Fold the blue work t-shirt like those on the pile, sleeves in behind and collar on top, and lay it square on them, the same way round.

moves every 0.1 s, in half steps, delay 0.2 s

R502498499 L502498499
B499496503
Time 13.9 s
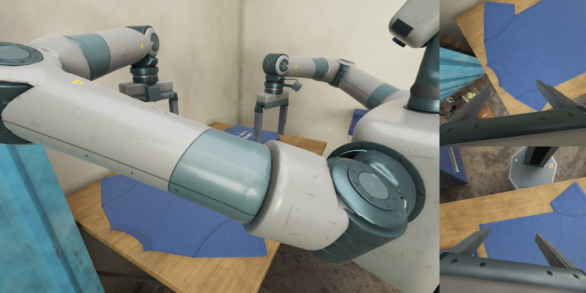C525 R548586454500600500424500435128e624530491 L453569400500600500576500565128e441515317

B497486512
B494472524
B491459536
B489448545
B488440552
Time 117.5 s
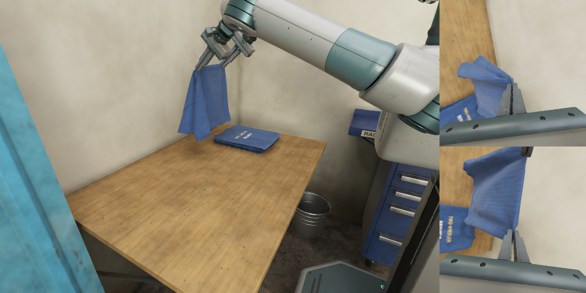C525 R503528566433569527440428534006e631497557 L475528520444569546439428534003e520483403

hold
hold
hold
hold
hold
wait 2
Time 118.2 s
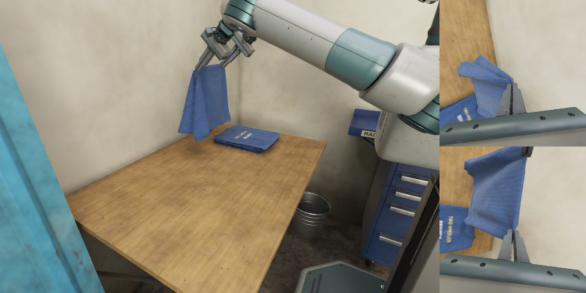C525 R503528566433569527440428534006e631497557 L475528520444569546439428534003e520483403

hold
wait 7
B500501500
B501508500
B502519500
R498496491 B504531499
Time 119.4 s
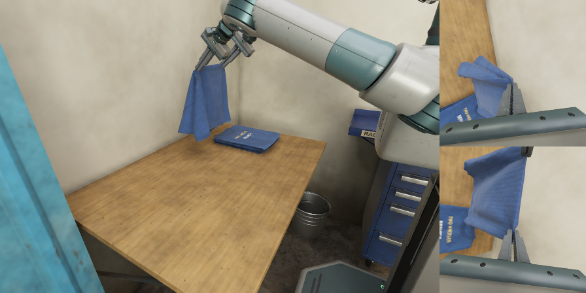C525 R502528565433569527440428534006e631497556 L475528519444569546439428534003e519483402

B505542499
B507552499
B507560499
B508565499
B508568499
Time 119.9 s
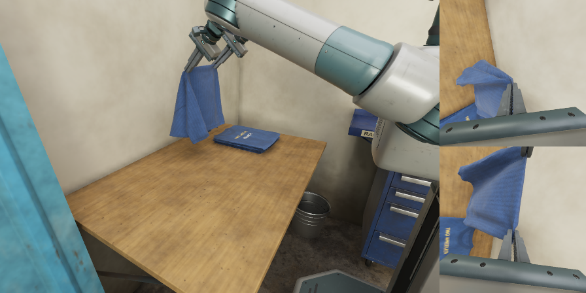C525 R488528547433569527440428534006e617497538 L461528501444569547439428534003e505483384

B509569499
B509568499
B508564499
B507558499
B506551499
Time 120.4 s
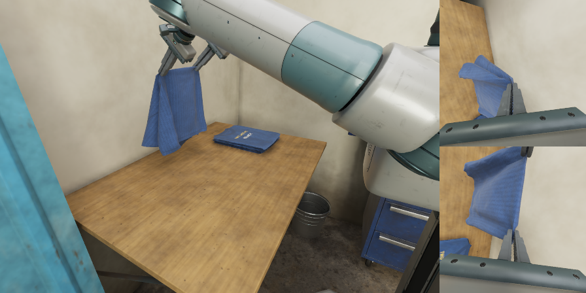C525 R467528520433569528440428535006e596497511 L440528475445569547439428534003e484483358

B505541499
B504530499
B502518500
hold
hold
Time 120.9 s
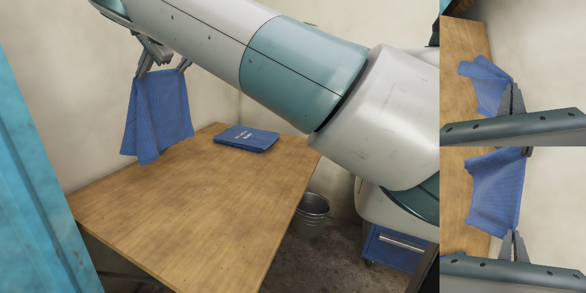C525 R455528505434569528440428535006e585497496 L428528459445569547439428534003e472483343

hold
hold
hold
hold
hold
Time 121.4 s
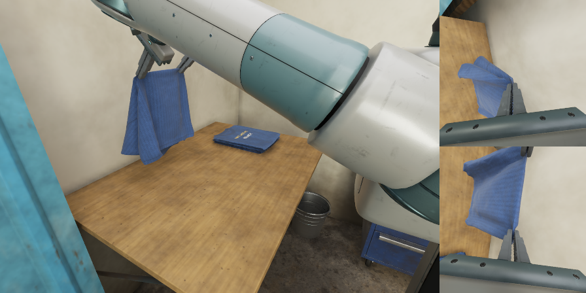C525 R456528506433569528440428535006e585497496 L429528460445569547440428534003e472483343

hold
hold
hold
hold
hold
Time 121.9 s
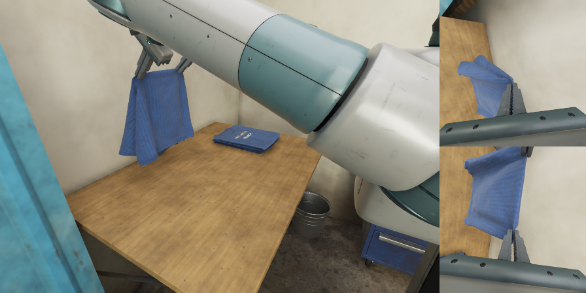C525 R456528506433569528440428535006e585497496 L429528460445569547440428534003e472483343

hold
L502498496
hold
hold
hold
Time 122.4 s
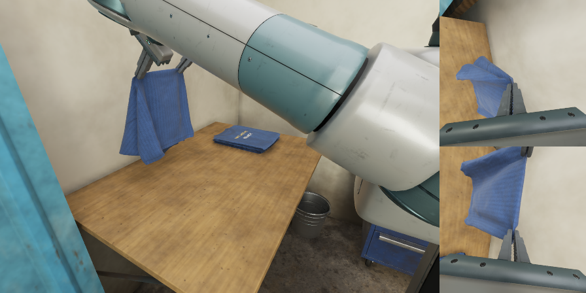C525 R456528506433569528440428535006e585497496 L428528460445569547440428534003e472483343

hold
hold
hold
hold
R505496482499504498500 L497496484499504498500
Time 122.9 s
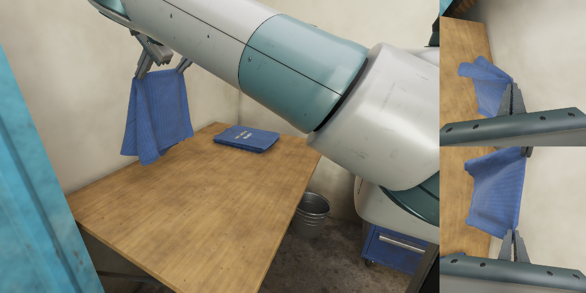C525 R456528506433569528440428535006e585497496 L429528460445569547440428534003e472483343

R509496465499508496500 L493498471496506495500
R510494448496512493500 L490496458495510491500
R511494437495514491500 L486496451495514491500
R513496430494516490500 L486496448494516490500
R515496429494518490500 L486496448494518490500
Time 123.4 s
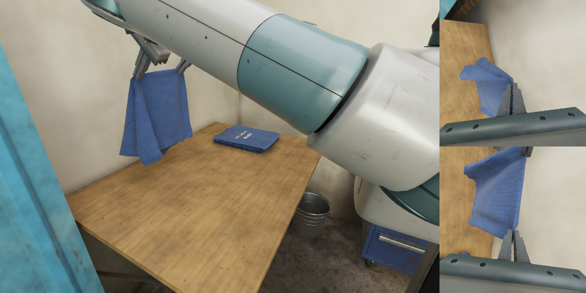C525 R457528500437571530440430539006e583495494 L427528456449572548439431538003e469483338

R516496425494518490500 L488498447492520491500
R516496422492520491500 L489496445492520491500
R520496416491520489500 L488496441491522489500
R519496412491522489500 L488496441491522489500
R520496408489524488500 L488496438489524488500
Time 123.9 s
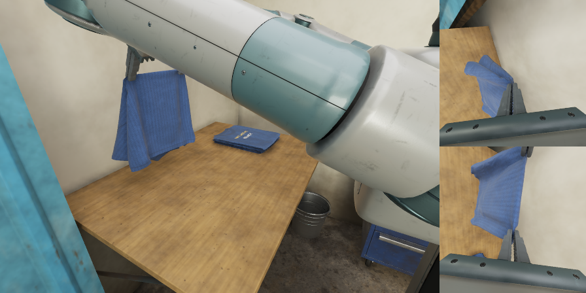C525 R460528486445577533441436550006e577490490 L425528446460577550440437549003e465485328

R520496405489524488500 L488496438489524488500
R522496404488526489500e448466453 L491496438488526489500
R524496400488528489500e448466450 L490498437488528489500
R525498395485528489500e447468448 L493498437485528489500
R526498393485528489500 L494498436485528489500
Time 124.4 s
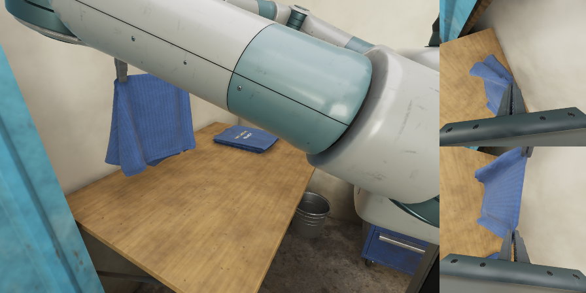C525 R463528469456583536446444563006e569483482 L422528435474583549445445563003e461488320

R527498391485530489500 L497498436485530489500
R530498389484530490500 L501498438484530490500
R532498387484532490500 L504498438484532490500
R532498384482532492500 L507498438482532492500
R533498383482532492500 L510498438482534492500
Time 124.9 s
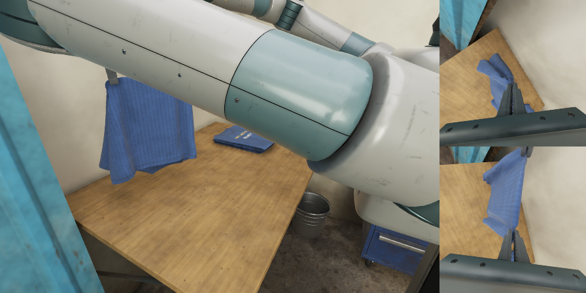C525 R468528448469589534457455578006e560477472 L421528423489589544456456578003e459490316

R535498382482534492500 L511498440482534495500
R533498380481534493500 L513498438482534495500
R532500379481534493500 L514498440480534496500
R531500380479534494500 L515498441480534496500
R528500380480534496500e463486442 L517498443480534496500
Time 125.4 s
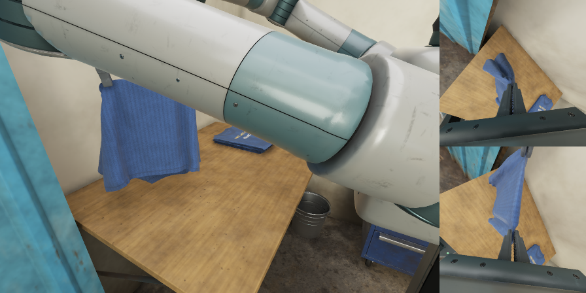C525 R474528426480594529473466590006e551474461 L422528412502594535473467590003e459490316

R526500381479534497500 L515498444479534497500
R522500382479534497500 L515498444479534497500
R518498384479534500500 L514498446477534499500
R513498385479534500500 L512500447479534500500
R509500386479532500500 L510500448477532501500
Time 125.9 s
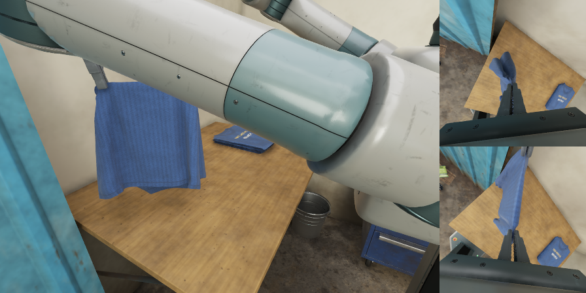C525 R478528403488597520494479598006e545471451 L424528401510597521493480598003e460489317

R506500388477532501500 L509500450479532503500
R501500392479532503500 L509500450479532503500
R500500394477530504500 L507500451479530503500e512482516
R498502398478530506500 L509500452479530503500e515474511
R495502400478530506500 L507500454478530506500e517468507
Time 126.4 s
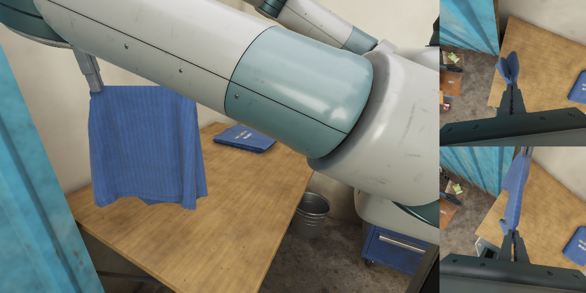C525 R478528382490599509515493599006e540470441 L425529391512599505514493599003e461488319

R494502405481528506500 L509502455480528507500e515468502
R491502407481528506500 L509502455480528507500e516468500
R490504410481526506500 L507502457481526506500e516470500
R490504416483526507500 L506502458483526507500e511474498
R488504420483524507500 L507502462484524506500
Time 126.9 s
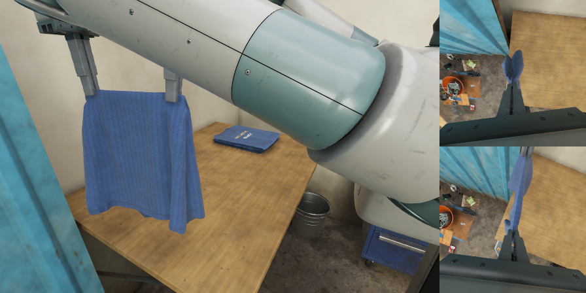C525 R476529364488599498533506594006e536470432 L426530382508599490533507594003e464481317

R488502426484522509500 L505502463485522508500
R488502428484520509500 L507502465485522508500
R489500435485520508500 L506502468485520508500e506486492
R492500454490514506500 L506500476
hold
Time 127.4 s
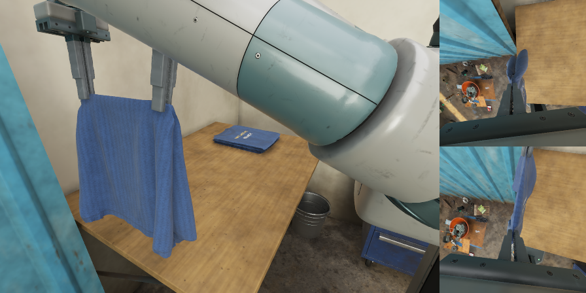C525 R473530349482598490546517587006e534471426 L427531375501598479546518587003e465477314

hold
hold
hold
R504498499
hold
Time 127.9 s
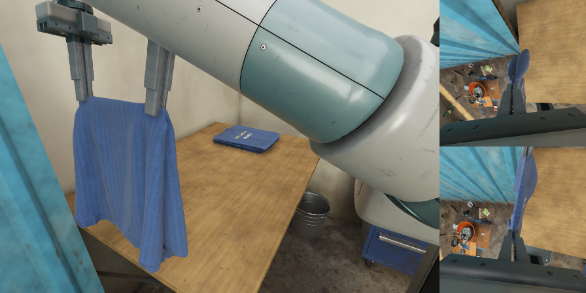C525 R472530346480597489549520585006e533470424 L427531374499597477548521585003e466476314

R506498500 L506498500
R508498503 L507498505
R508498506498502501500 L508496506
R507498505
hold
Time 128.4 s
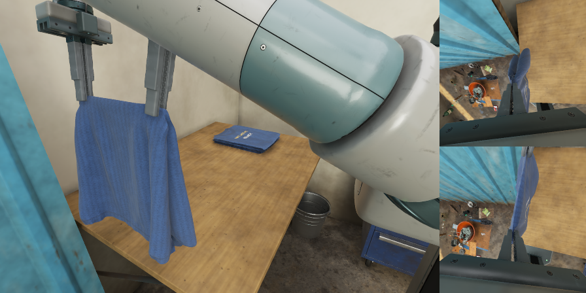C525 R473531346480597489549520585006e533470425 L427531374499597477548521585003e466476314

hold
hold
hold
hold
R504498502
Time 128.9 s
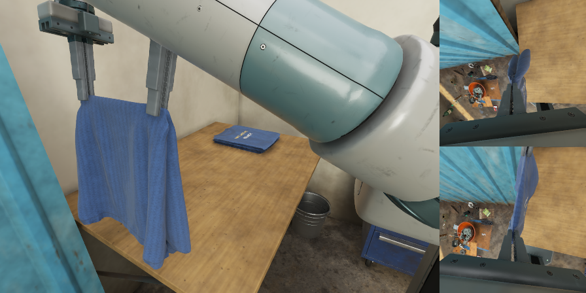C525 R473531346480597488549521584006e534470425 L427531374499597477548521585003e466476314

hold
hold
hold
hold
hold
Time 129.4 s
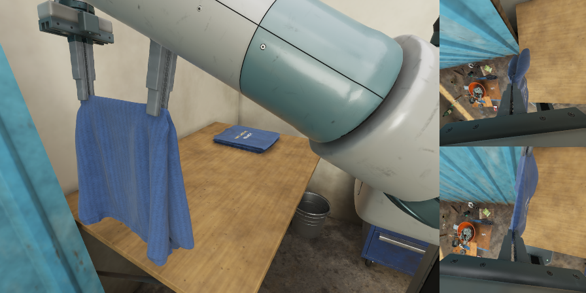C525 R473531346480597488549521584006e534470425 L427530374499597477548521585003e466476314

hold
hold
hold
hold
hold
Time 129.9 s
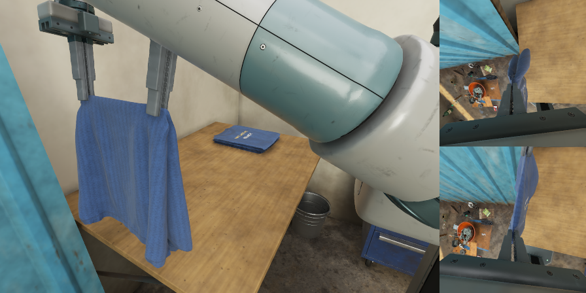C525 R473531346480597488549521584006e534470425 L427531374499597477548521585003e466476314

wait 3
R507512505499500498500 L505514503500502500500
R509528508 L507530508
R511544512500498497500 L511546512
R512552516 L512554516
R514556519 L514558519
R517560522503500500500 L516560521503500500500
R521562527 L520560525
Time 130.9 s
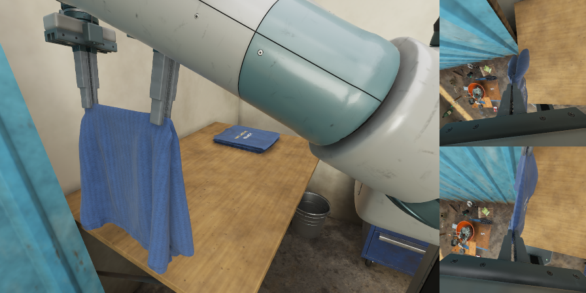C525 R474537348481597488549520585006e533474428 L428537376499597477549521585003e464479314

R522562531504500499500 L524562530504500499500e490526516
R527564537 L526564536503500497500
R530564543503500497500 L530564543503502497500
R534566550503500497500 L534564550503502497500
R537564558503500497500 L539566556506500498500
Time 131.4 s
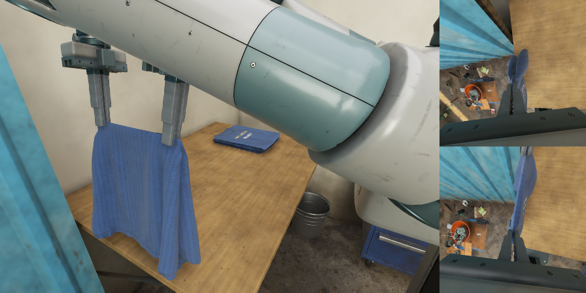C525 R477550354481598490549518585006e532478435 L431550381500598478549519585003e462484317

R541566562505500496500e512522553 L543566564506500498500
R545566570505500496500 L547566568506500498500
R549566574505500496500 L549566574506500498500
R550568578506500498500 L552568577506500498500
R553568581506500498500 L551568580506500498500
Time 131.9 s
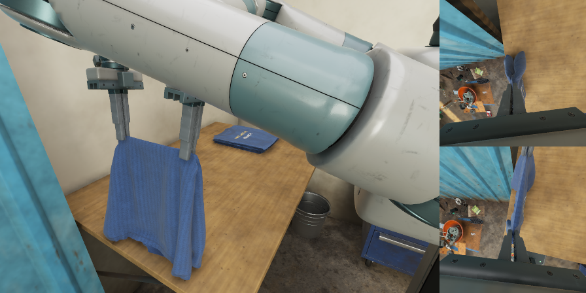C525 R484562365483598493549515586006e535482445 L438563392501598481550516585003e461490324

R553570581506500498500 L553570581506500498500
R553572581505500496500 L553572581506500498500e514546573
R553572581505500496500 L553574581506500498500e516546573
R551576580506502495500 L550576578506500498500
R550576576507502496500 L549576577507500496500
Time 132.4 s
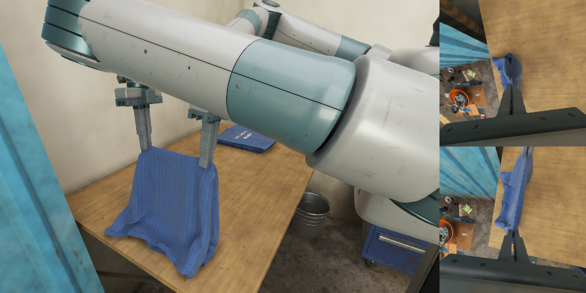C525 R493576380485599496549511586006e540487458 L447576408503599484550512586003e463498337

R548578573 L548578573
R546578571506500498500e524540548 L546578571507500496500
R545578570506500498500 L547578568
R547576568506500495500 L544578568506500498500
R545576567 L544576565506500498500
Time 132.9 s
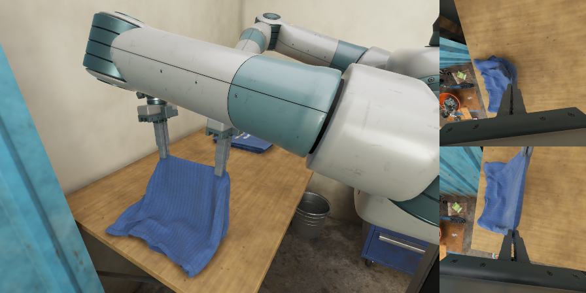C525 R502591395487599499550507586006e545495468 L456591422506599488550508586003e466508349

R543574564505500496500 L543576564506500498500
R541574562506500498500 L541572562506500498500
R540572561506500498500e524546537 L540572561506502498500
R537570558506500498500e523542533 L539570556506502498500
R536566556506500498500 L537566555506500498500
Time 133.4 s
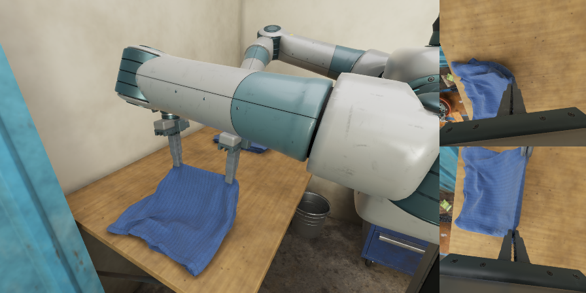C525 R510606408489599502550504587006e550504476 L464606435508599491550504587003e471520360

R535564552506500498500 L535562552506500498500
R534560550506500498500 L532560549506500498500
R531556547 L531558547
R531554545505500496500 L530554543504500499500
R527550540e519534518 L529550539504500499500
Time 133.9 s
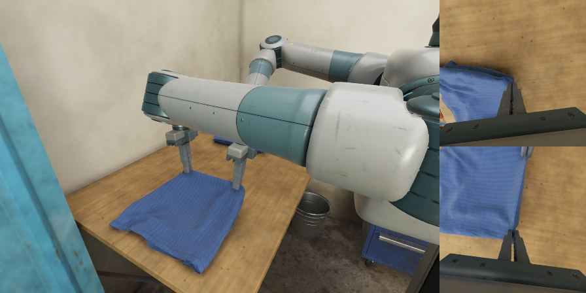C525 R516619418491599505550500587006e554512482 L470619446510599494550501586003e479530369

R526548536e517530517 L526546536504500499500
R522542534504500499500 L523542533504500499500
R521538530 L519538528504500499500
R516526521 L514526519
hold
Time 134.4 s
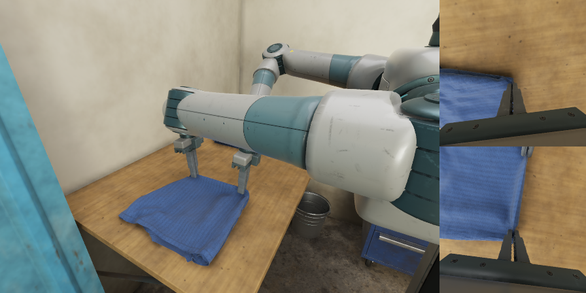C525 R521628426492599507550498587006e558517486 L475629454511599496550498586003e487539376

hold
hold
L502498496
hold
hold
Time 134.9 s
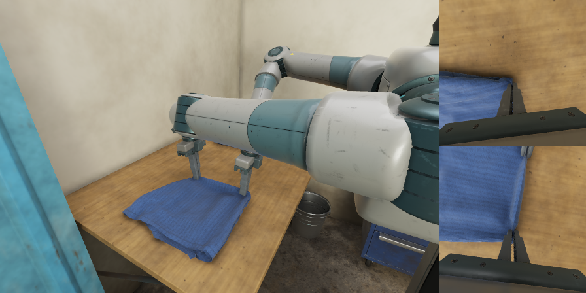C525 R522631428492599508550497587006e559519487 L476632456511599497550497587003e489541378

hold
R499498498 L500498494
R497500497 L499498493
hold
R497500497
hold
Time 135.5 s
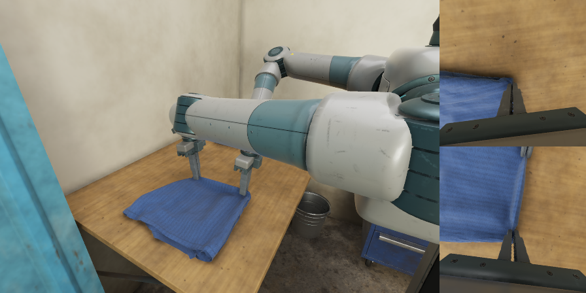C525 R522631428493599508550497587006e559519487 L476632456511599497550497587003e488541378

hold
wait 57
R503498500502500499508 L504496499500500500511
R504500502502500499520 L505496503500500500523
R507500505 L508496506
R508498509500500500510e519516513 L509498508501500502510
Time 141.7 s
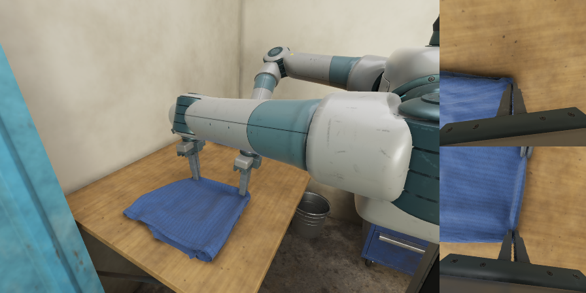C525 R522631429493599508550497587023e559519487 L476632456511599497550497587025e489541378

R509496511e523512517 L509494508
R508490509 L509488508
R508474506 L505470506
R507456502 L503454503
R506442498 L500440500500500500500
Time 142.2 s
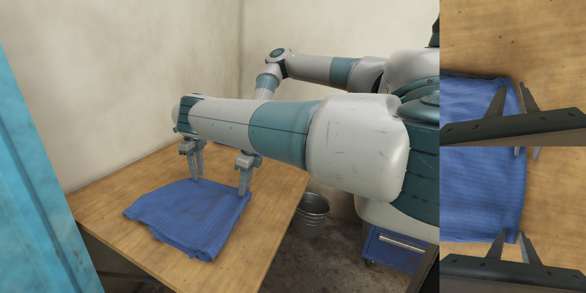C525 R523631431493599508550497587036e562519489 L477631458510599497550497586036e491541380

R503436495 L497434497
R498440486500502500500e503456495 L494438490
R495444476 L486444481
R486450459 L478450469e470462478
R478452448 L466450455e463460466
